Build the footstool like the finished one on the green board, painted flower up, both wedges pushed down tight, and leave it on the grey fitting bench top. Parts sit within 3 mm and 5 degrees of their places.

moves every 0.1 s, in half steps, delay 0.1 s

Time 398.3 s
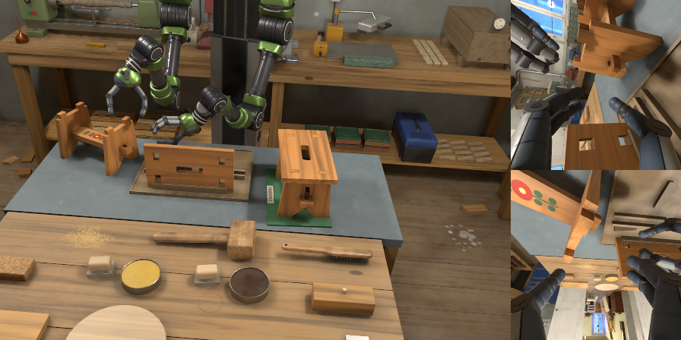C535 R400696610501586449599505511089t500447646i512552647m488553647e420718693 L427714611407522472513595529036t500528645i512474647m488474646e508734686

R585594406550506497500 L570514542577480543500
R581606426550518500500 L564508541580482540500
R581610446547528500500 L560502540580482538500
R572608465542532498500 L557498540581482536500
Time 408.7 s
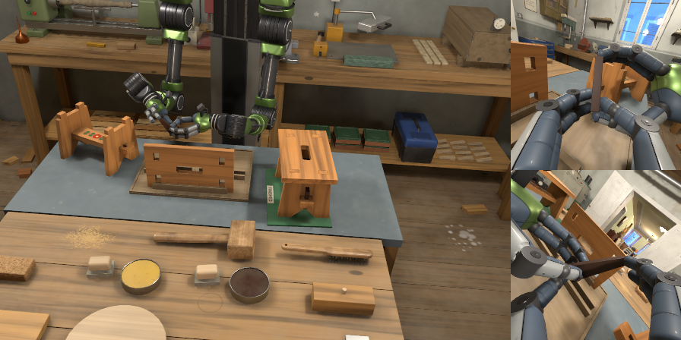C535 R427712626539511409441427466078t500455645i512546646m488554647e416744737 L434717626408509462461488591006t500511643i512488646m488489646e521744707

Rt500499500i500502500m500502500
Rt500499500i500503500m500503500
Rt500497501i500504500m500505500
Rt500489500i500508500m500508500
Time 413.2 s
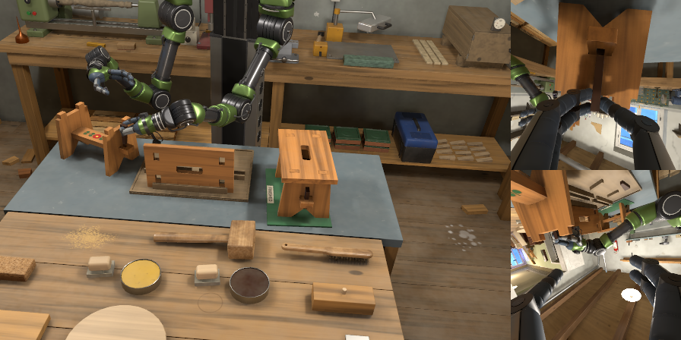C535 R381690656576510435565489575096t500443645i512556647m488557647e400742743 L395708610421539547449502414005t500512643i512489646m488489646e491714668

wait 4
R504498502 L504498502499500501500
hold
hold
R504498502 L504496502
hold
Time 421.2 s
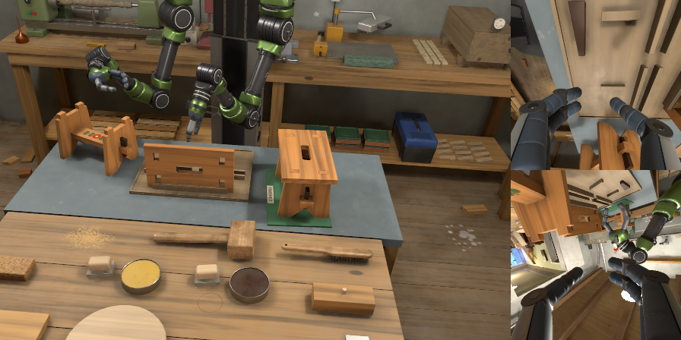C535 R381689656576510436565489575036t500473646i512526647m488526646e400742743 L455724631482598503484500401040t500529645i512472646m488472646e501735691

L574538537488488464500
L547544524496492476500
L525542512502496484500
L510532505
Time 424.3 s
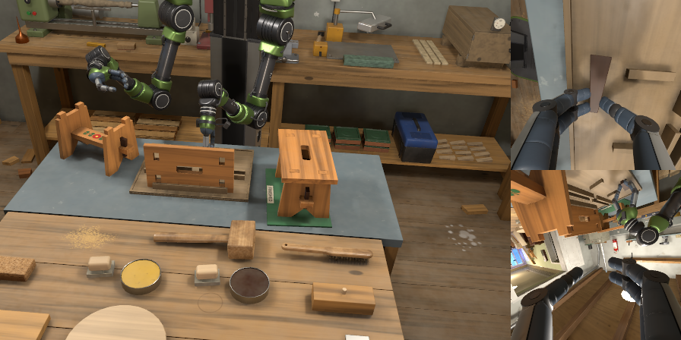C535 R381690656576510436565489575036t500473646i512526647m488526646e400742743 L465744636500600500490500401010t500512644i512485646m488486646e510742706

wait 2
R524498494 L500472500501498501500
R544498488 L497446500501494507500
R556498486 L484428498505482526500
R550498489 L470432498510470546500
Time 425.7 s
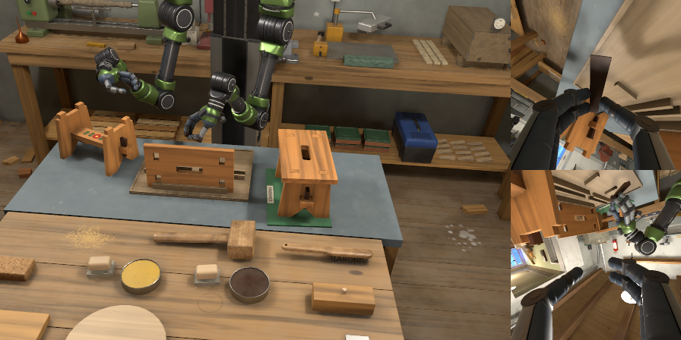C535 R391689653576510435565489575036t500473646i512526647m488526646e404743744 L446726636428569506536545418010t500512644i512485646m488486646e512741699

L453480511552446555500
L453478511555446552500
L454476513557446551500
L454474513558446550500
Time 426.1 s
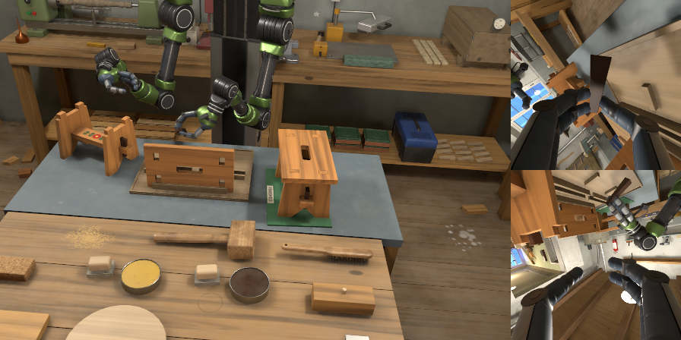C535 R391689653576510436565489575036t500473646i512526647m488526646e404743744 L437722637410543498538577449010t500512644i512485646m488486646e514742703

L454474513560448548500
L454472513560448548500
L456472512561448550500
L457472513562450548500
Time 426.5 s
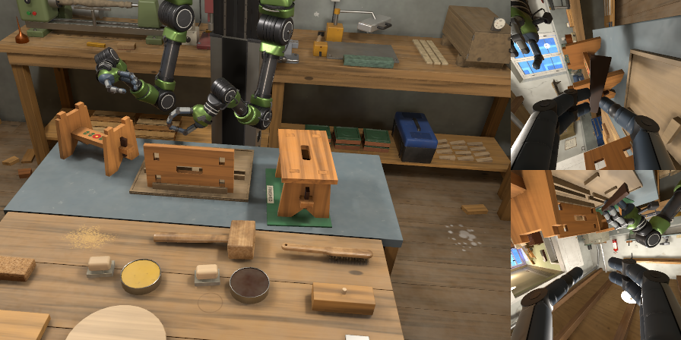C535 R391689653576510436565489575036t500473646i512526647m488526646e404743744 L429717639404520480523597489010t500512644i512485646m488486646e515744708

L456472514562450548500
L454470516562452548500
L454470516562452548500
L454468516564452550500
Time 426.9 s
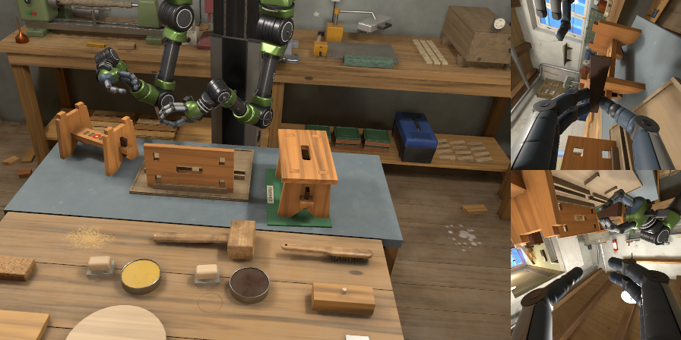C535 R391689653576510436565489575036t500473646i512526647m488526646e404743744 L421712640410505457493596527010t500512644i512485646m488486646e516745713

L456468514565454548500
L456468512565454548500
L460468510561458547500
L464470509557462545500t500487495i500513495m500512495
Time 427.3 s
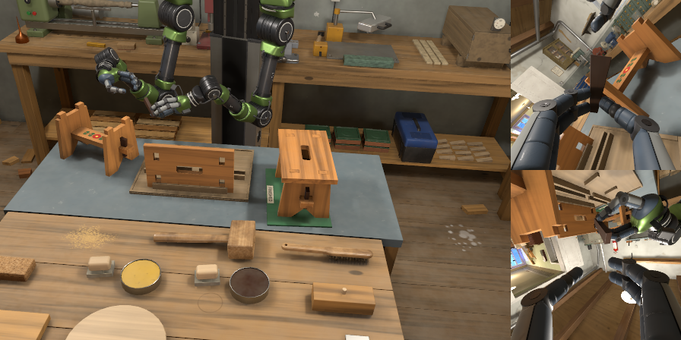C535 R391689653576510435565489575036t500473646i512526647m488526646e404743744 L414707642424502436458574553010t500512644i512485646m488486646e514745715

L470474509551466540500
L473478509544472535500
L480482508535478528500
L486486505525484520500
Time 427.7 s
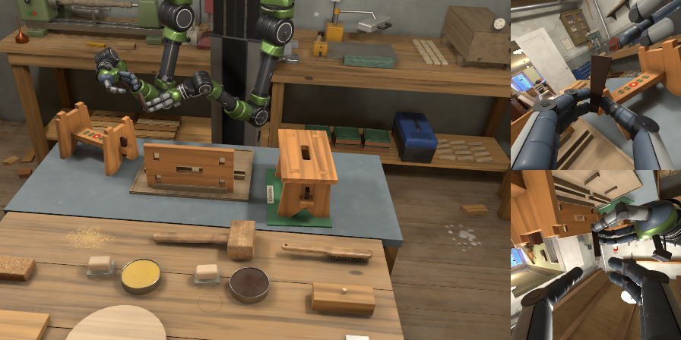C535 R391689653576510435565489575036t500473646i512526647m488526646e404743744 L409704643434506425437550559010t500513644i512485646m488487646e512744715

L493490504515490513500
L497494503508494509500
L500496503504498504500
L501498501
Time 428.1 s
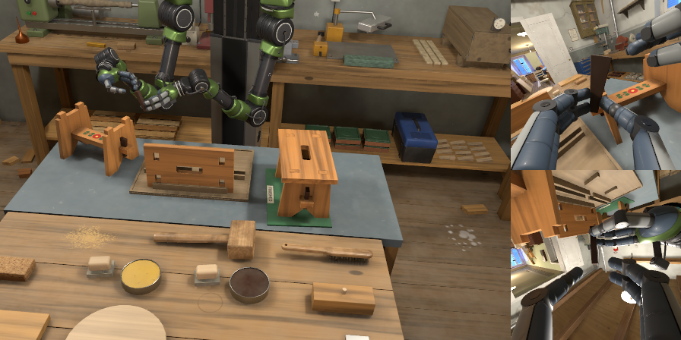C535 R391689653576510435565489575036t500473646i512526647m488526646e404743744 L408702643438508422429539559010t500513644i512485646m488487646e510744715

hold
hold
R516502491499500499500t500506500i500495500m500495500
R529504478497500497500
R542506469t500506500i500495500
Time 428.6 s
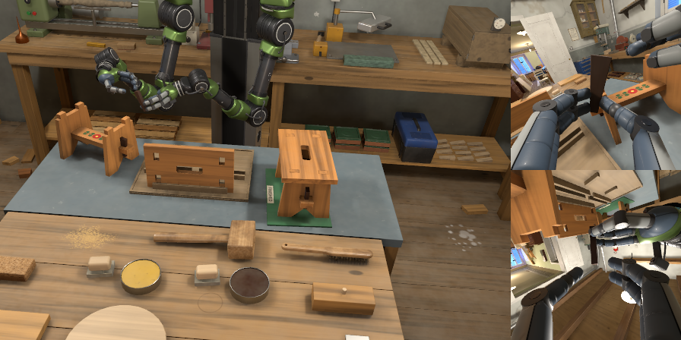C535 R391690653576510435565489575031t500476646i512524647m488524646e405744744 L407702643438508422429538560010t500513644i512485646m488487646e510744715

R545504466497500497500t500506500i500495500m500495500
R542504469499500496500t500506500i500495500
R533504474499500496500t500506500i500495500m500496500
R523502484t500506500i500495500m500495500
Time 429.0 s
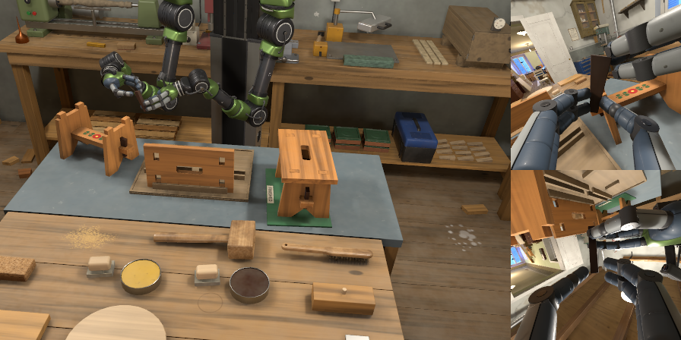C535 R398691647576507436565489575018t500483646i512518647m488518646e408744743 L408702643438508422429538560010t500513644i512485646m488487646e510744715

R513502493499500499500t500506500i500495500
Rt500500499i500495500m500495500
Ri500495500m500495500
Ri500499500m500495500
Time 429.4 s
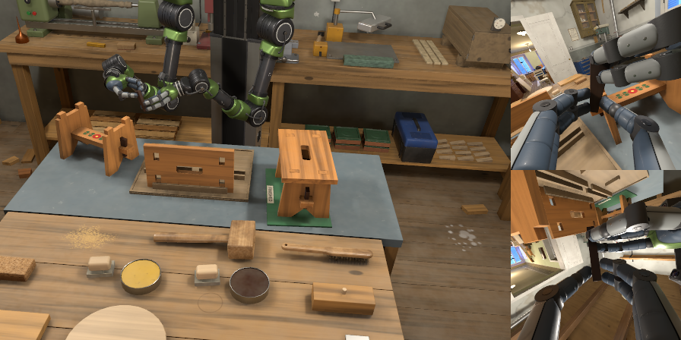C535 R400691645576506435565488575010t500486646i512513647m488514647e409744744 L408702643438508422429538560010t500513644i512485646m488487646e510744715

Ri500501500m500495500
Rt500505498i500495498m500497498
R501498501t500516493i500486495m500489495
Rt500526486i500479490m500481490
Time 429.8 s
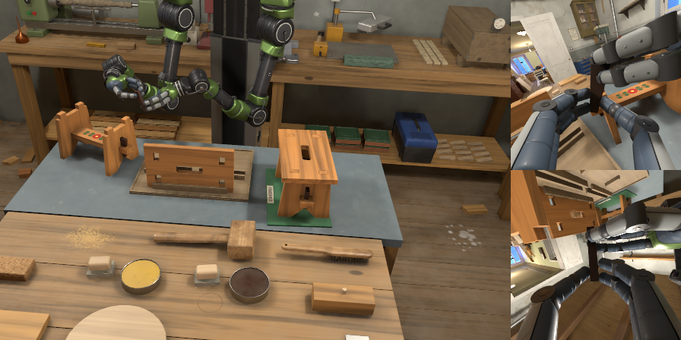C535 R400691645576506436565489575009t500485645i512511646m488511646e409744744 L408702643438508422430538560010t500513644i512485646m488487646e510744715

Rt500528484i500478489m500478489
hold
Ri500478488
R501498501t500526486
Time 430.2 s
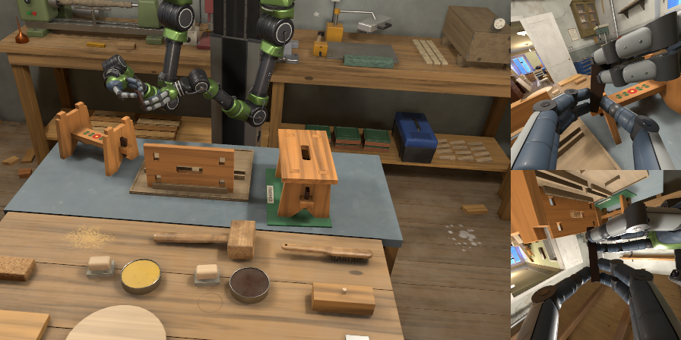C535 R400691645576506436565488575006t500487644i512510646m488510646e409744744 L407702643438508422430538560010t500513644i512486646m488487646e510744715

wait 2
Lt500493498i500507498m500506498
Lt500500499i500501500m500501500
Lt500501500i500499500m500499500
R501498501 Lt500502500i500497500m500497500
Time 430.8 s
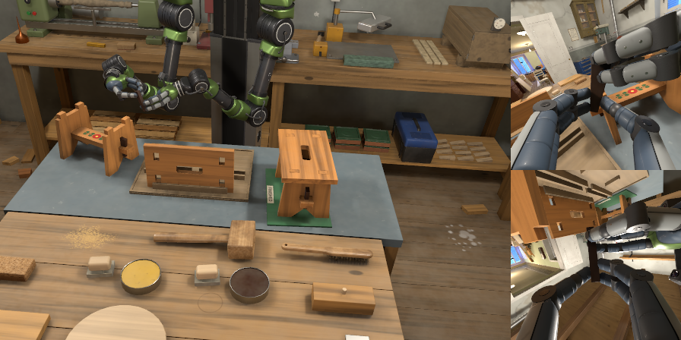C535 R400691645576506436565488575006t500487644i512510646m488510646e409744744 L407702643438508422430538560013t500515645i512485646m488486646e510744715

Lt500503500i500496500m500496500
R501498501 Lt500509500i500492500m500492500
Lt500517500i500485500m500485500
Li500488500
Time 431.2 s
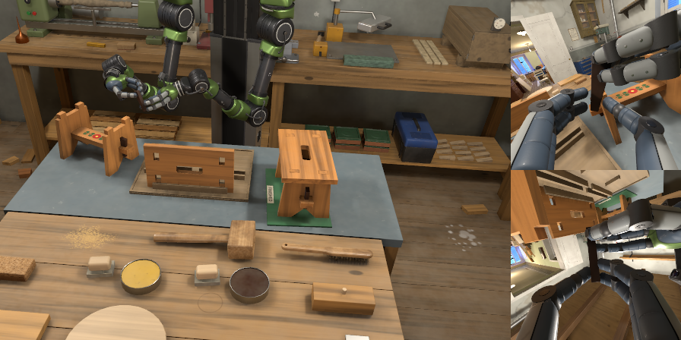C535 R400691645576506435565489575006t500487644i512510646m488510646e409744743 L408702643438508422430538560025t500521645i512479646m488480646e510744715

Li500492500
Lt500503500m500496500
hold
hold
R501498501 L512496513
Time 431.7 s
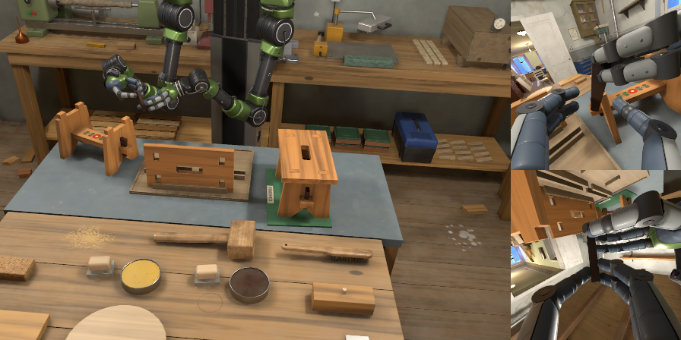C535 R400691645576506435565489575006t500487644i512510646m488510646e409744743 L408702643438508422430538560047t500533645i512468646m488468646e510744715

R497496503 L530494535
R484492507500498503500 L546492537486506491500
R464486512503494506500 L555490514465514475500
R433480514504492510500 L553488480444524462500
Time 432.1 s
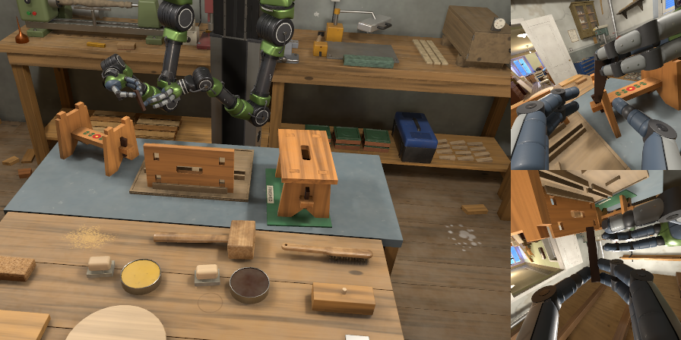C535 R398691646576506436564489576006t500487644i512510646m488510646e408744743 L412701647437507422431542559047t500533645i512468646m488468646e513745718

R399476516504488513500 L545488452433532453500
R372472513505486517500 L539488436429536451500
R357468512505484520500 L537490429428538450500
R351466509504484521500 L537488429428540450500
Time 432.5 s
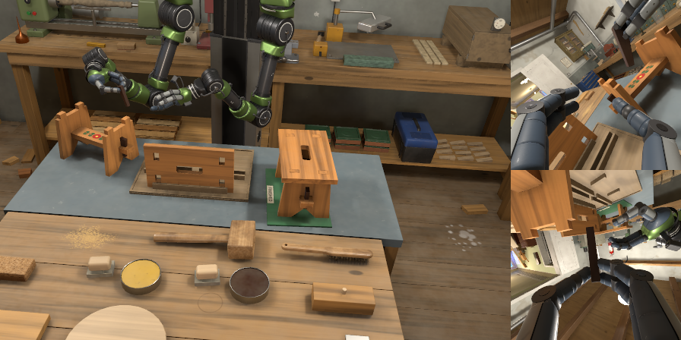C535 R381687648580514442560491580006t500487644i512510646m488510646e396739736 L419699640425498434457577546047t500533645i512468646m488468646e515745715

R350468507504484521500 L540488426429542451500
R353470507504486521500 L542484425431542450500
R353468507504486521500 L543486423431544450500
R360476506504486521500 L543484423432544449500
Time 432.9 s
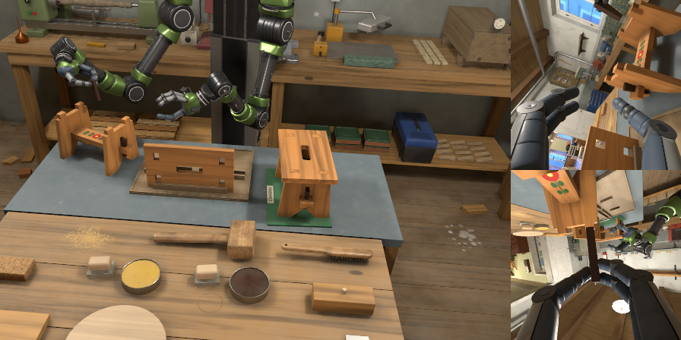C535 R356683649583525450553496585006t500487644i512510646m488510646e375727729 L425698627411498455490598516047t500533645i512468646m488468646e512742703

R370492502505486520500 L543484426433548450500
R395518494508488517500t500525487i500477488m500478489 L543482426435548449500
R425544485507490513500 L546480426435550449500
R454558480507492510500 L546478426435550449500
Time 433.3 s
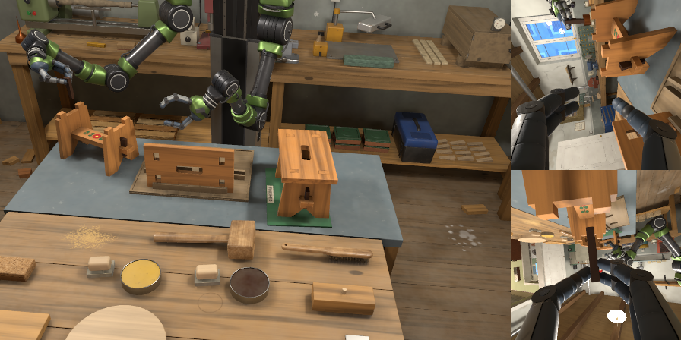C535 R333684648583536458545499589006t500487644i512510646m488510646e358709724 L432695614403516482521593471047t500533645i512468646m488468646e508732683

R474560481504494507500 L546478426438552449500
R486544485 L544478428441552446500
R496526493 L544476428442552445500
L544474430444552443500
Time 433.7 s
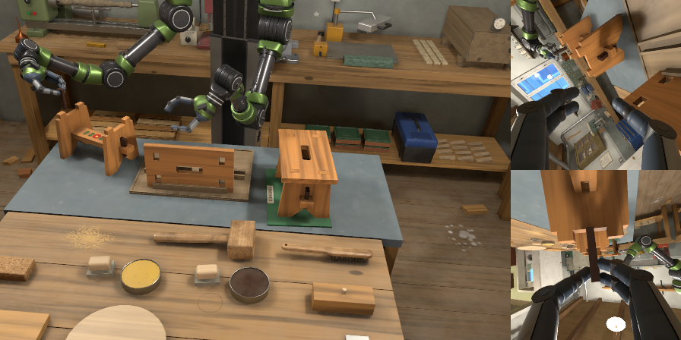C535 R329692645584539461543498590006t500487644i512510646m488510646e358707723 L439692601409542501531568434047t500533645i512468646m488468646e506720667

L547470433446554441500
L548468438449554438500
L548466440452554435500
L547466445455552435500
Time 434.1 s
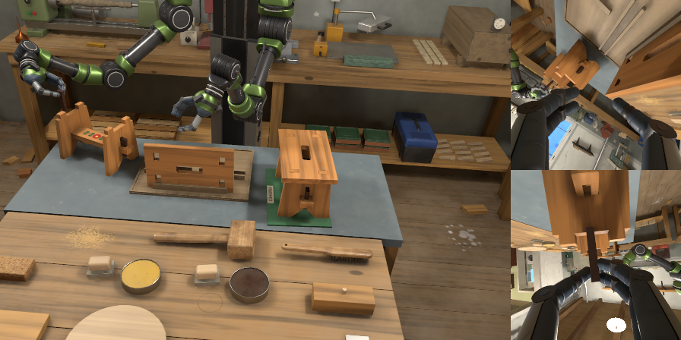C535 R329693645583539461543498590006t500487644i512510646m488510646e358708723 L446689591428568509526539412047t500533645i512468646m488468646e503709658

L544466447459550437500
L541468453463546441500
L538472459469540447500
L531476465474534455500
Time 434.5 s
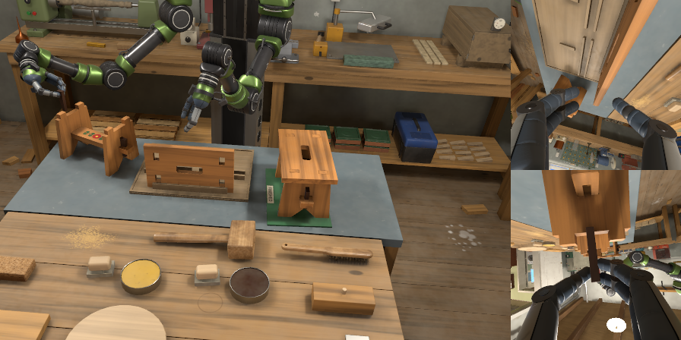C535 R329693645583539461543498590006t500487644i512510646m488510646e358708723 L455684582463593506505509400047t500533645i512468646m488468646e497694650

L526482472480526464500
L519486482485518476500
hold
L506496497497504494500
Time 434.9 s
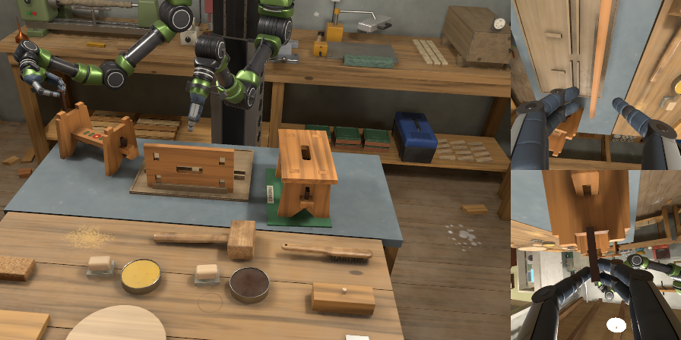C535 R329693645583539461543498590006t500487644i512510646m488510646e358708723 L458681578479598501493500400047t500533645i512468646m488468646e495690649

hold
hold
hold
L503500503
R503508503e497506497 L504508502e501510499
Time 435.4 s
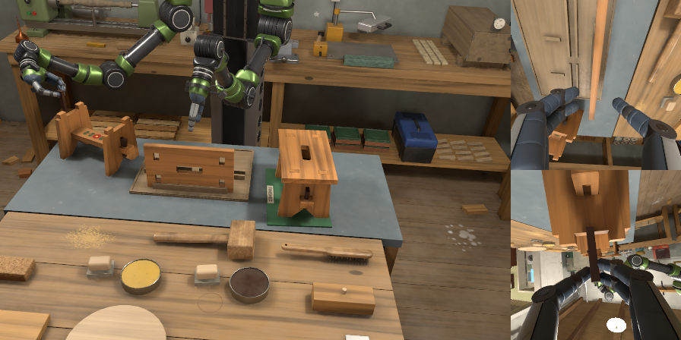C535 R329693645583539461543498590006t500487644i512510646m488510646e358708723 L458681577480598501492500400047t500533645i512468646m488468646e495689649

R503524503e497522497 L504526502e501526499
R503544503e500540497 L504544502e500544500
R503556500e500550497 L503558503e501556501
R503560500e501554499 L501562501e501558501
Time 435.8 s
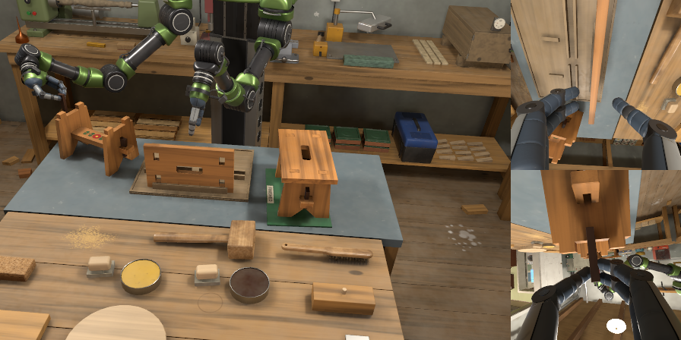C535 R329698646583539461543498590006t500487644i512510646m488510646e358711723 L458686577480598501492500400047t500533645i512468646m488468646e495693649

R503554500e500552497 L503556503e500556500
R503540503e496546496 L504542502e499544496
R503522503t500524488i500476487m500478488
hold
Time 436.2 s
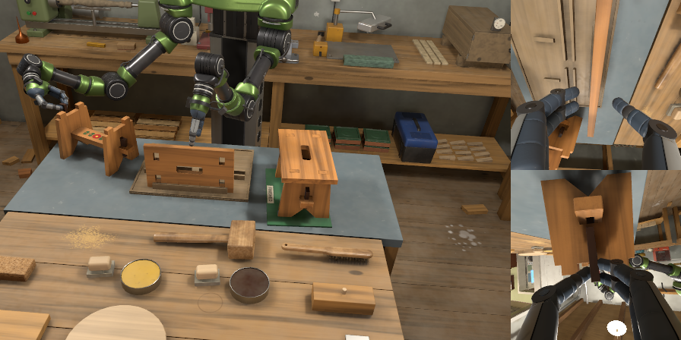C535 R329707645583539461543498590006t500487644i512509646m488510646e358722723 L458696577480598501492500400047t500533645i512468646m488468646e495704649

hold
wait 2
L501500501
hold
R510500499501500501500
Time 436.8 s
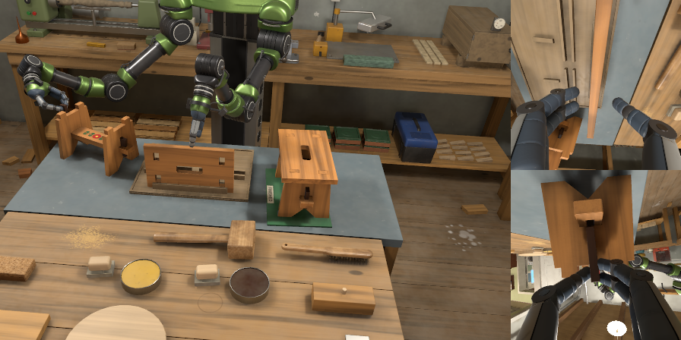C535 R329707645583539461543498590006t500487644i512509646m488510646e358722723 L458696577480598501492500400047t500533645i512468646m488468646e495704649

R519504493504502502500
R523508492
R517510495504502502500
R510512499
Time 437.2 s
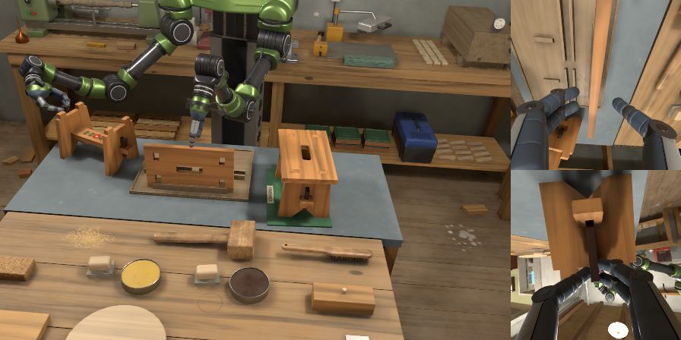C535 R331709644583540461544497590006t500487644i512509646m488510646e359724722 L458696577480598501492500400047t500533645i512468646m488468646e495704649

R504512502
R503514500
R503514500
R504514502
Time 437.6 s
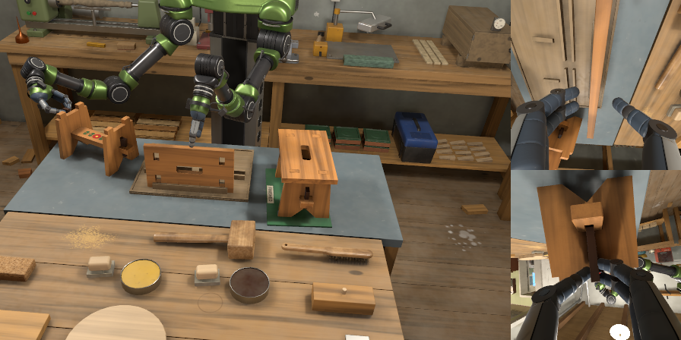C535 R332711644583541461544496590006t500487644i512509646m488510646e360725723 L458696577480598501492500400047t500533645i512468646m488468646e495704649

R504516502
R503514500
R503510500
hold
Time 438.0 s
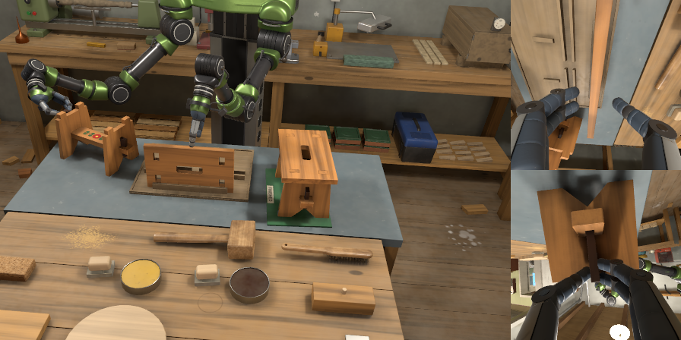C535 R332713644583541461544496590006t500487644i512509646m488510646e360725723 L458696577480598501492500400047t500533645i512468646m488468646e495704649

hold
hold
R504502502500500500500
R501504501499500496500
R501506501496500493500
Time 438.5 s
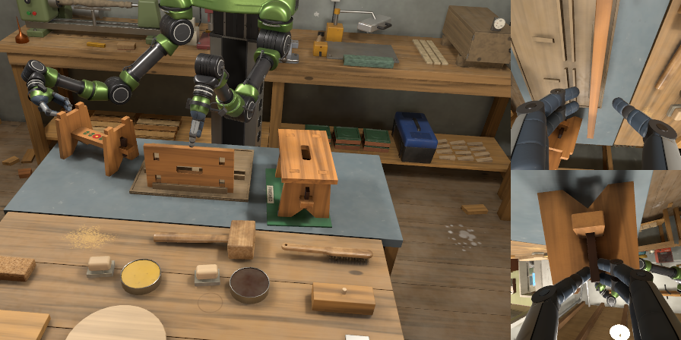C535 R332713644583541461544496590006t500487644i512509646m488510646e361726723 L458696577480598501492500400047t500533645i512468646m488468646e495704649

R501510501
R503514500
R504514502
R506516500
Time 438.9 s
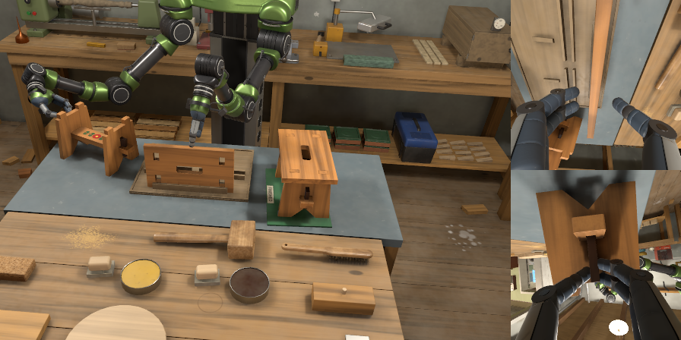C535 R332715644584538460544497590006t500487644i512509646m488510646e361726724 L458696577480598501492500400047t500533645i512468646m488468646e495704649

R506516500
R506516500
R506516500
R506518500
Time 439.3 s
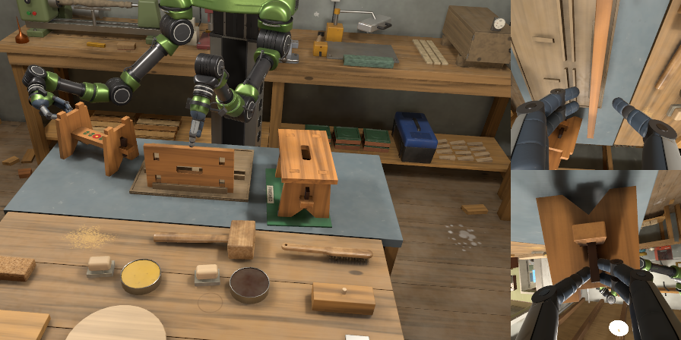C535 R332717644584537460544497590006t500487644i512509646m488510646e362727724 L458696577480598501492500400047t500533645i512468646m488468646e495704649

R506518500
R506518500
R506516500
R506516500500500497500
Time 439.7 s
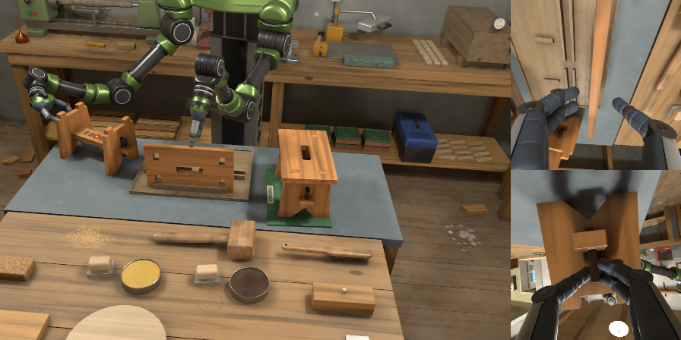C535 R332720644584538460544497590006t500487644i512509646m488510646e362728724 L458696577480598501492500400047t500533645i512468646m488468646e495704649

R507516499
R507518499
R507514499499500499500
hold
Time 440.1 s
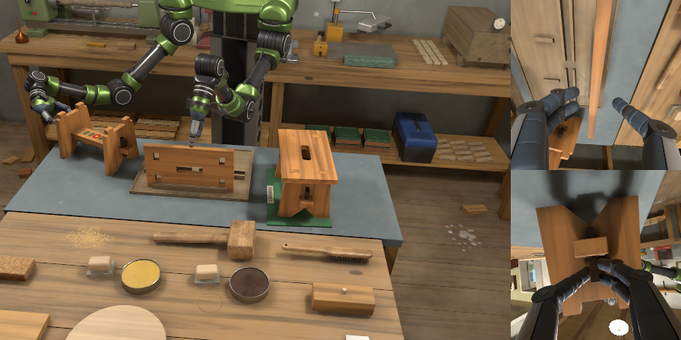C535 R332722644584536460544496590006t500487644i512509646m488510646e363729725 L458696577480598501492500400047t500533645i512468646m488468646e495704649

hold
hold
R504508499501500501500
R504510499504500504500
hold
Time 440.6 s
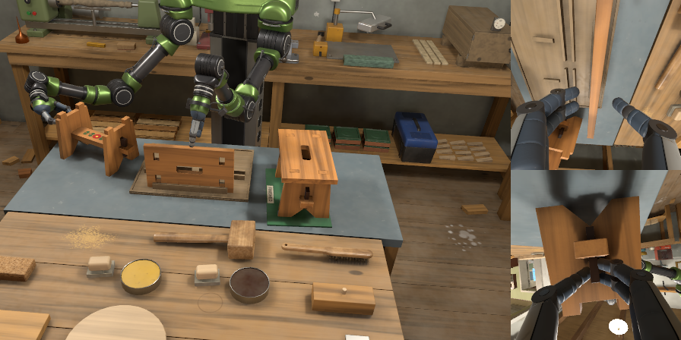C535 R332722644584536460544497590006t500487644i512509646m488510645e363729725 L458696577480598501492500400047t500533645i512468646m488468646e495704649

Ri500476486
hold
R506506500501500501500
R506506500
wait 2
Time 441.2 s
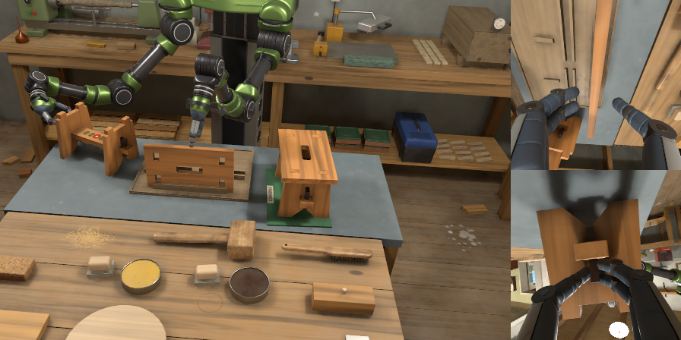C535 R332723644584538461544497590006t500486644i512509646m488509645e363729725 L458696577480598501492500400047t500533645i512468646m488468646e495704649

R504502499t500514494i500486493m500488495 L500516503t500496500i500505500m500505500
R503498500t500501500i500499500m500499500 L496534501
Rt500499500i500501500m500501500 L491550503t500496500i500505500
Rt500498500i500502500m500502500 L491554503t500496500i500505500m500504500
R501496501t500497500i500503500m500503500 L491556503t500496500i500505500m500504500
